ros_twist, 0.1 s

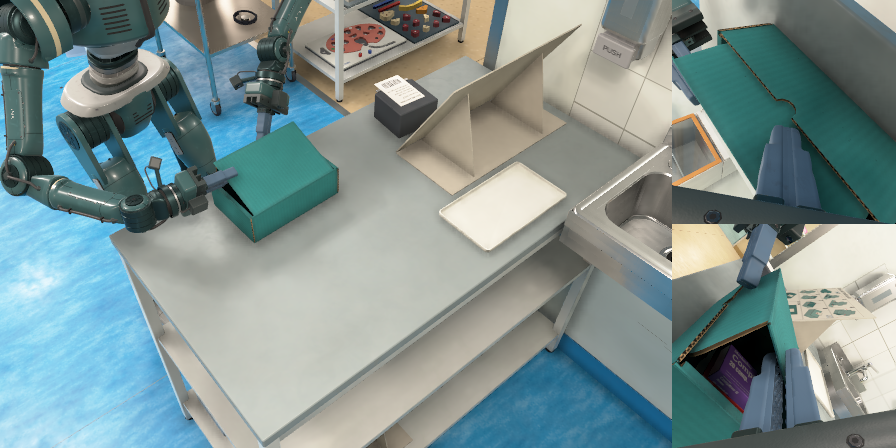R 512 -135 974, 27 96 -6, 34 -4 94, 5. L 480 -2 963, 36 -68 -64, 8 70 -71, 0. Base. Camera 1297 -778 1888, -42 54 -73, 79 61 -1

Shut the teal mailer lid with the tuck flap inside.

right_twist: {linear: {x: 0.000, y: 0.000, z: 0.000}, angular: {x: 0.00, y: 0.00, z: 0.00}}
right_gripper: {position: 0.000}
left_twist: {linear: {x: -0.002, y: 0.008, z: 0.071}, angular: {x: 0.09, y: 0.17, z: -0.26}}
left_gripper: {position: 0.000}
cmd_vel: {linear: {x: 0.000, y: 0.000}, angular: {z: 0.00}}
